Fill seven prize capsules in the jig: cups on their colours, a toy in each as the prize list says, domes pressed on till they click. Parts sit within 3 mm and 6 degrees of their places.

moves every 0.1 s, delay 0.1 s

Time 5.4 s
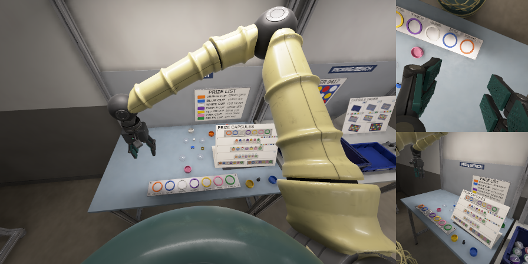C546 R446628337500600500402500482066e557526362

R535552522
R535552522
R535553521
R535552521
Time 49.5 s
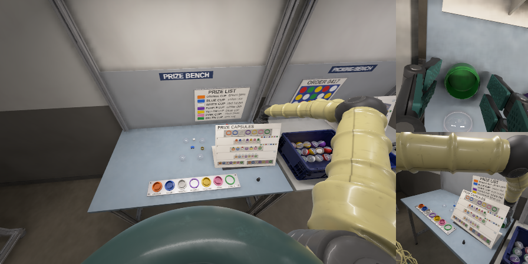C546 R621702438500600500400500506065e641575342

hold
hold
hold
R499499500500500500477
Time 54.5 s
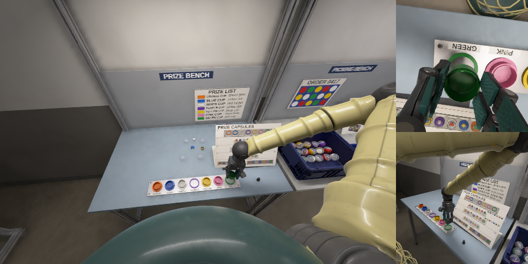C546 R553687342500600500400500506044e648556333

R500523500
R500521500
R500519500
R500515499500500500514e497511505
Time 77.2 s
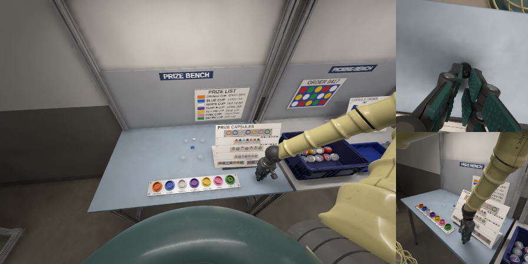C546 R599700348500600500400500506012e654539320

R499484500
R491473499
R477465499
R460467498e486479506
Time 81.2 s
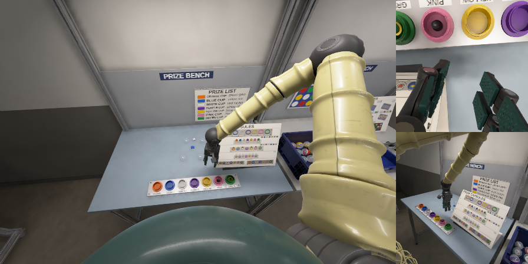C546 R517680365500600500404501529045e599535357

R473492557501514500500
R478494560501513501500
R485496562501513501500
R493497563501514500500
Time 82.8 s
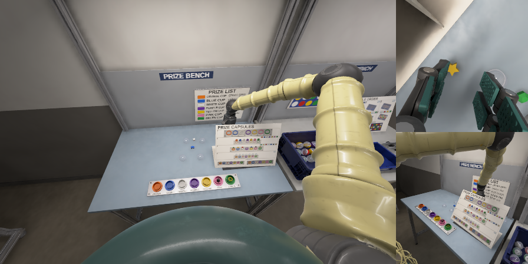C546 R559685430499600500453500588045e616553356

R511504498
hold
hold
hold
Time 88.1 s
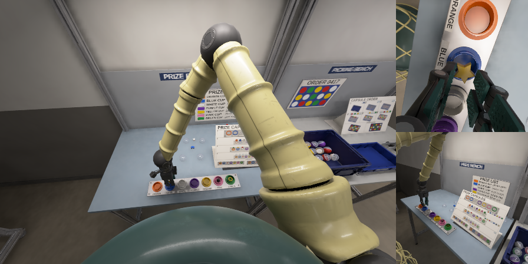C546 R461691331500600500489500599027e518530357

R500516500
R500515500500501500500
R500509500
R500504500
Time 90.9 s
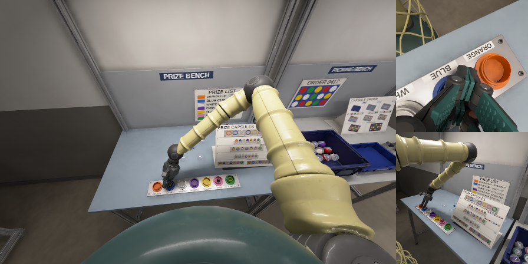C546 R455698330471588464422500563000e562570372

hold
R500502499
hold
R501502498500499500500
R501502497
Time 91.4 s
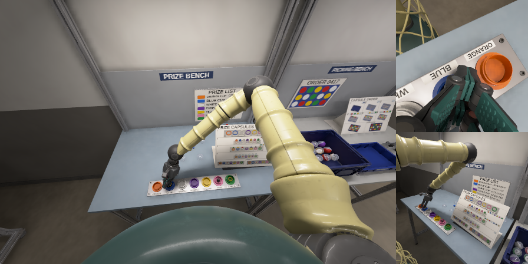C546 R455698330470589464422499563000e562570372

R501502497
R501502497
hold
R500500498499500500500
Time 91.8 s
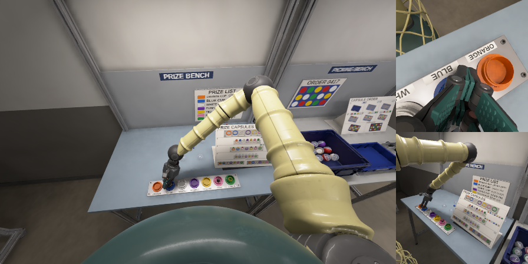C546 R455698329471589464421499562000e562570372

R500495498
R500488499499500500534
R500486500
R500489500
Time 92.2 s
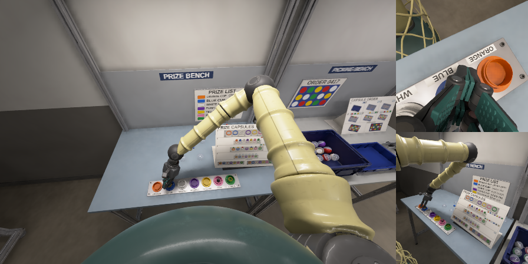C546 R456694328471588463421500562008e564568372

R499494500
hold
hold
hold
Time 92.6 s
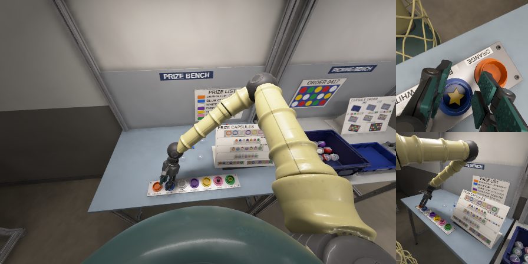C546 R455692328471588463421500562040e565567372

hold
hold
R500489500501499499500e498487499
R501479503502498499492e501478498
R508479521505493497500
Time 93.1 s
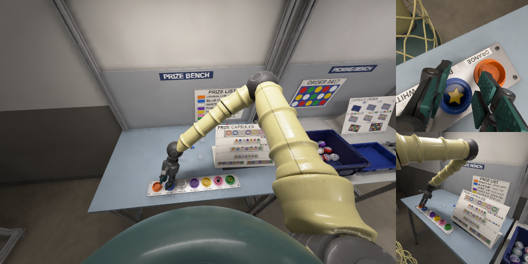C546 R456688329472589464421500561039e565563371

R517486541508488494500
R523493557511485492500
R525498562513484492500e502484497
R525499562513483493500e499484497
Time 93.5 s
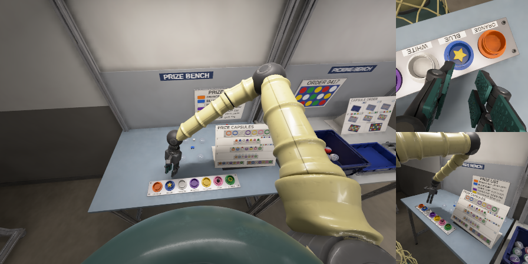C546 R463684348485595472411499546032e567558370

R525499562514483494500e499485497
R526499563515483495500e501486497
R527500563514483496500e503488497
R528501563512484497500
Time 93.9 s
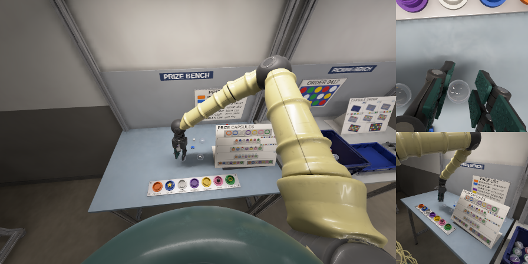C546 R475684378498600492402499519032e569551369

R527502562509484498500
R526504559505484499500
R523505554503485499500
R518507541502489500500
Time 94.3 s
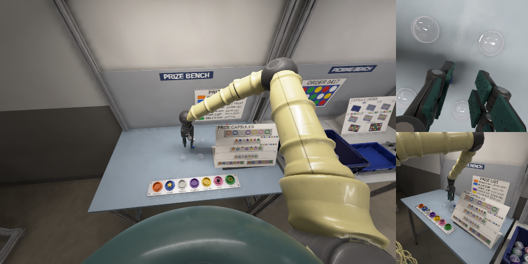C546 R485685404500600499400500496032e576555369

R511508525501493500500
R505505512501496500500
hold
hold
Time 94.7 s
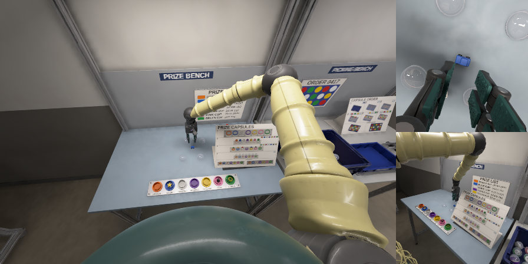C546 R489687411500600500401500489032e577559369

hold
R500510500
R500520499
R500525499
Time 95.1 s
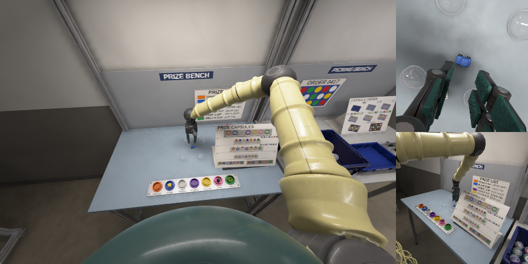C546 R489691411500600500401500489032e577561370

R500525499
R500523499
R500518500
R500510500
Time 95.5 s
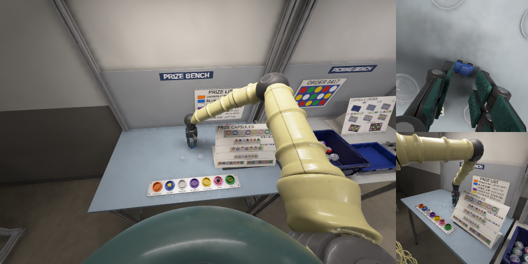C546 R489701410500600500401500489032e574568371

hold
hold
R500500499
hold
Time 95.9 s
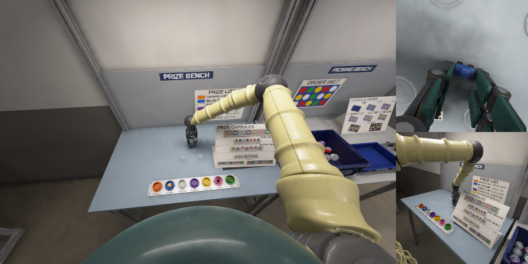C546 R489702411500600500401500489032e574568371

hold
R499499500500500500479
hold
hold
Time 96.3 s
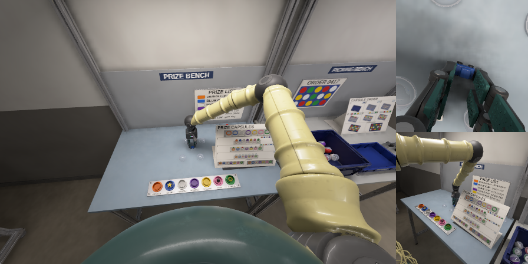C546 R488702410500600500401500489013e574568371

hold
R500495500
R500486500
R502474494500500499497
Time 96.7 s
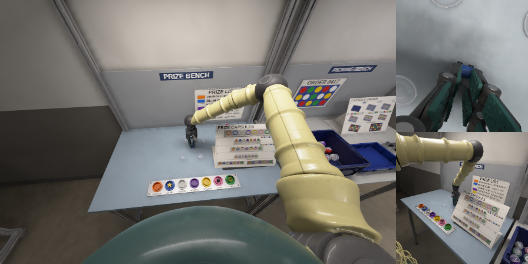C546 R489700410500600500401500489013e574568371

R506463484e512469494
R510464469e519465491
R515473455499500500500e524467489
R518484446
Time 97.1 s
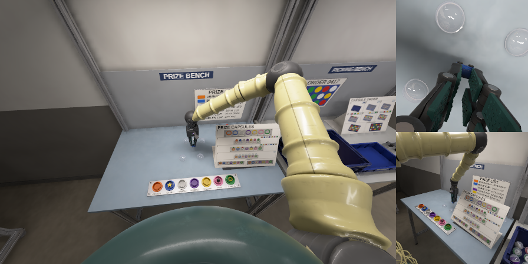C546 R492686401500600501401500489013e580556369

R520492442
R520497441
R520499441
R520501441
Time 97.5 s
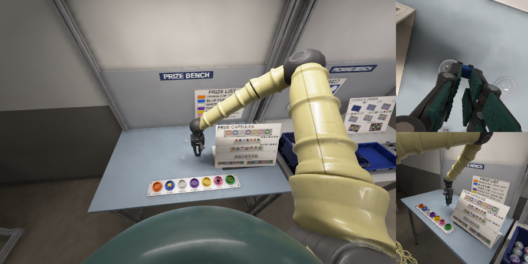C546 R501683376500600501401500489013e589545364

R520504441
R519507444
R518511447e511508499
R514513458
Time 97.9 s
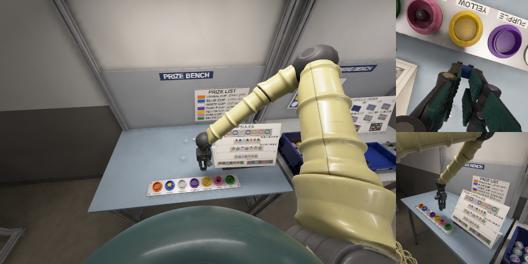C546 R511686349500600501401500489013e596543362

R509513473499501500500
R505510486
R501505494
hold
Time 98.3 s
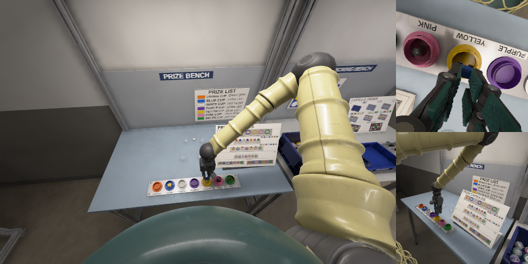C546 R514690341500600500401500489013e597547362

hold
hold
R500507500500499500500
R500513500
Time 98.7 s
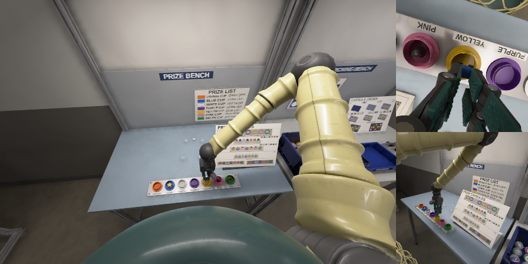C546 R514691341500600500401500489013e596548363

R500515500
R499514500
R500509499
R500503500
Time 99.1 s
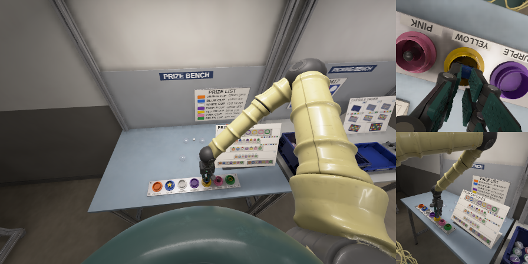C546 R514697341500600500401500489013e594553364

R499501500
R499500500500500500512
hold
hold
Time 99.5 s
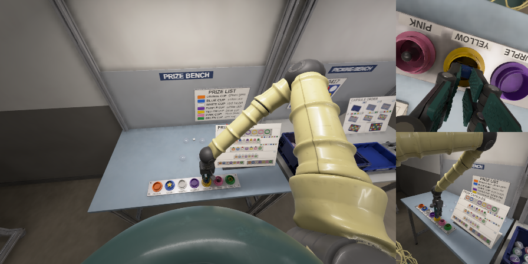C546 R514697342500600500401500489026e594553365

R500500499
hold
hold
hold
R500499500504500500474
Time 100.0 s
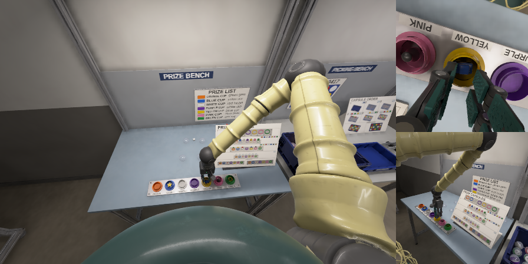C546 R514697341500600500401500489026e594553365

R501498500509500501500e506508499
R501497499514500501500
R502496499517500502500
R501497500514500502500
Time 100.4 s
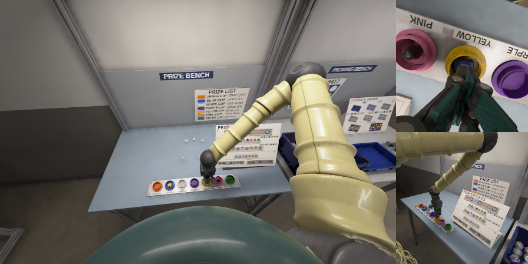C546 R514696341499599515401500489000e597557365

R500500499509500501500
R500504499
R500506500502500500500
R500505500
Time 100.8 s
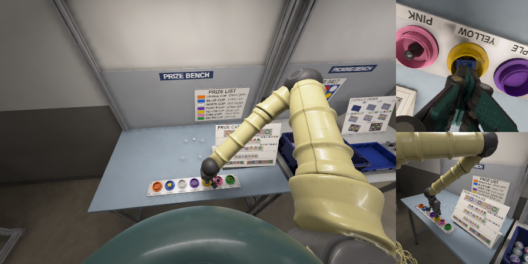C546 R515696341497596526401500489000e597561365

R500502499500501500500
R500501500500506500500e502507500
R500501501500512500500
R500501501500515500500
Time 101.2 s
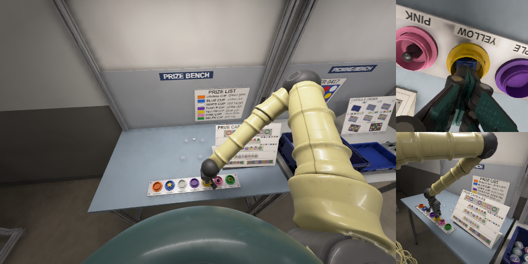C546 R515697341498596527400500492000e597562365

R500502501500514500500
R500501500500509500500
hold
R500497500
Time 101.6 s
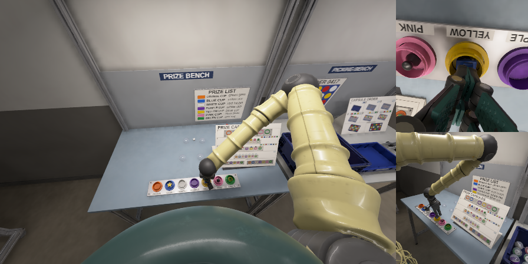C546 R515697342503596527401500511000e597565366

R500493500500500500534
R499490500e503494498
R499490499
R500494500
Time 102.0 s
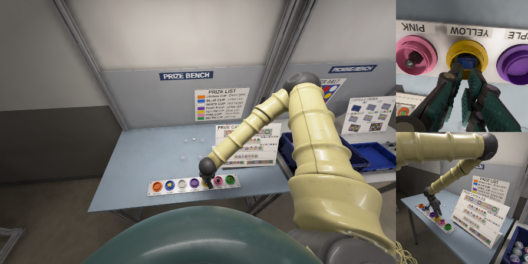C546 R515695342503596527401500511024e598563365

hold
hold
hold
R500490500
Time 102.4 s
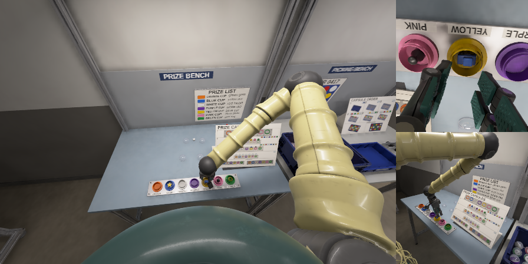C546 R515693342503596527401500511040e599562365

R500480503500500500505
R498477519498499500500e508474492
R496482538497499500500e509474491
R494490554496498500500e505478493
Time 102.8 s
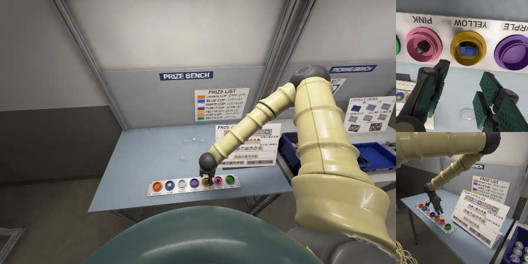C546 R514686348503597525401500510045e602552362

R493497561495498500500e499485497
R492501563495498501500e495491500
R491502562496498501500e493497502
R492501562496497500500e491502504
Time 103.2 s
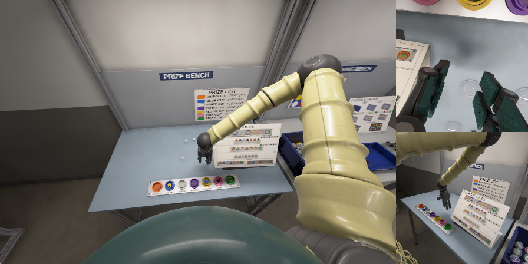C546 R511685373502598518400500507045e600548362

R493500563496497500500e491506505
R496500563496498501500
R499501563496498501500
R505499562497498500500
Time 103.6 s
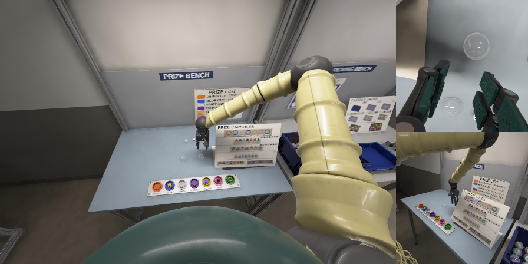C546 R508685398501599512400500504045e597551363

R512498561497498500500
R520498558496497500500
R529498554496497500500
R539498548497498500500
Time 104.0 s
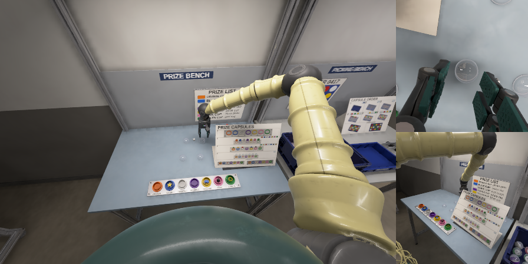C546 R513684424500600505400500500045e595559365

R545498543498498500500
R550499537499498500500
R554500531500498500500
R556501527500498500500
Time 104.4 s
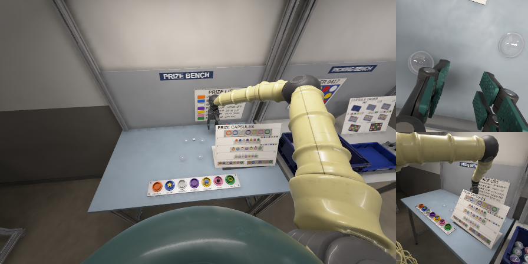C546 R531683444500600500400500497045e600566365

R558502524500497499500
R555503520
R550505516501498500500
R538506511
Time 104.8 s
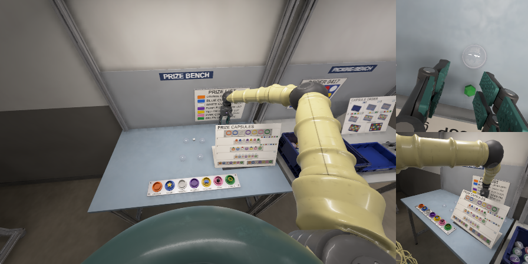C546 R558684456500600499400500493045e610573361

R525506507
R510504503
hold
R498499499
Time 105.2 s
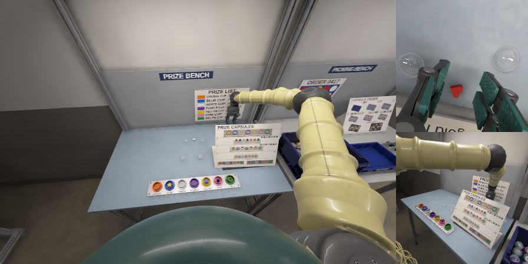C546 R568687459499600500400499492045e612575360

hold
R500500500
R499506504503500500500
R498512509507500500500
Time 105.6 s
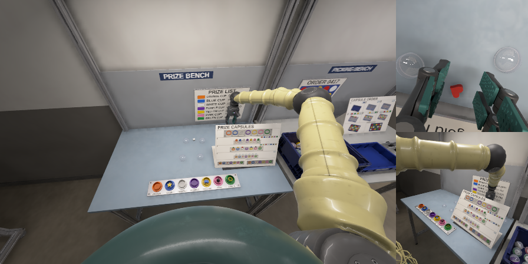C546 R568687460500600501400500492045e612576361

R497519512511500500500
R497523513513500501500
R499524509509500501500
R500521504
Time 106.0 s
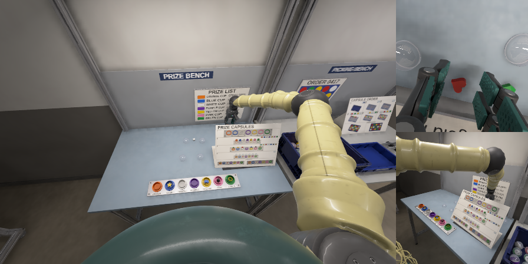C546 R567696465499599516400500492045e612580361

R499517501
R499515500
R499507500
hold
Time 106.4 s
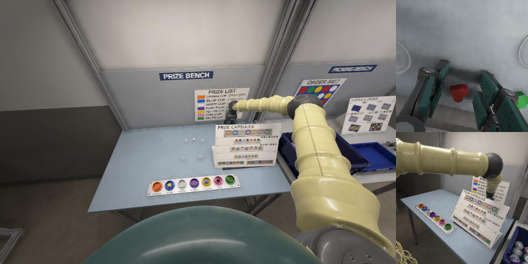C546 R567703465498599517400500492045e610584361

hold
R500500499
R500500499500500500478
hold
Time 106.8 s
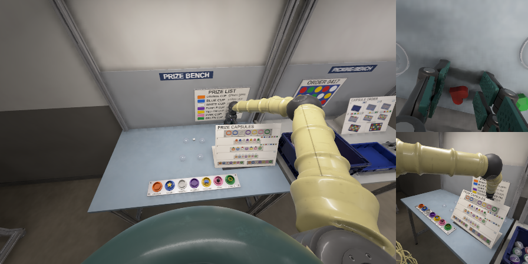C546 R567703465498598517400500492045e610584361

hold
R499499500
R499499499
R499498493
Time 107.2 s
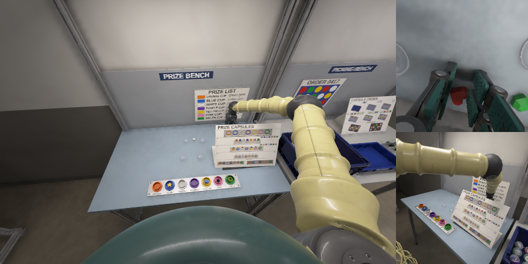C546 R567703465498599517400500492026e610584361

R500497486500500499496
R501497481
R501498481e511488495
R501501482e511491495
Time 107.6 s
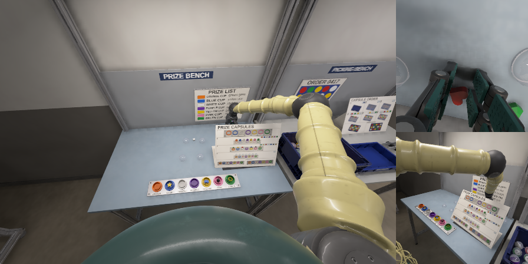C546 R567703459499598518400501492026e614581360

R500502485500500501513
R500502491
hold
R499499499
